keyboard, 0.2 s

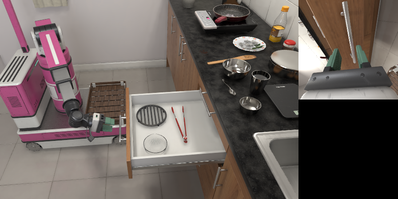R -223 936 896, 93 35 8, -35 94 -3, 43. Camera 1624, -1 65 76, 100 2 0

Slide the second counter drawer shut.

> d29 f17 w2
